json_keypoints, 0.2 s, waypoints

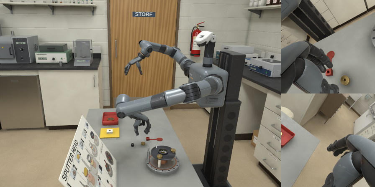R 521 -272 290, 0 -1 -100, 100 0 0, 96, tips 17 -13 122, 29 106 123, 6 107 125, -18 107 121. L 513 278 80, 0 -1 -100, 94 35 -1, 38, tips 17 -20 124, 26 -74 125, 6 -74 125, -13 -40 67. Base. Camera 636 1342 681, -10 -94 -33, -99 10 2
{"right": {"points": [520.8, -271.2, 410.0, 463.4, -272.3, 289.7, 579.4, -272.1, 290.2], "thumb": [16.8, -12.7, 121.9], "index": [29.1, 106.0, 123.5], "middle": [5.6, 107.0, 124.6], "ring": [-18.0, 106.8, 121.1]}, "left": {"points": [513.1, 279.3, 199.9, 539.6, 288.4, 79.8, 485.7, 268.4, 80.1], "thumb": [16.7, -20.0, 123.8], "index": [26.0, -73.9, 125.2], "middle": [5.6, -74.1, 124.7], "ring": [-13.1, -40.4, 66.7]}, "base": [0.0, 0.0, 0.000]}

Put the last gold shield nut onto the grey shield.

{"right": {"points": [520.4, -271.4, 409.9, 462.9, -272.5, 289.7, 578.9, -272.3, 290.2]}, "left": {"points": [516.8, 273.3, 192.7, 543.8, 284.3, 72.8, 492.0, 258.8, 72.7], "thumb": [16.8, -19.9, 123.9], "index": [25.6, -74.0, 125.2], "middle": [5.6, -74.2, 124.7], "ring": [-13.2, -40.3, 66.6]}}
